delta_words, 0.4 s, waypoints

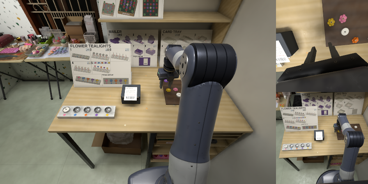R 166 512 563, -1 100 4, 99 1 16, 44. Base. Head -6 45. Camera 632, 0 71 71, 100 0 0

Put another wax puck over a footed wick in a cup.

R right 90 down 12 away 17 tipnear 2 cw 3 tipright 1 B500500500
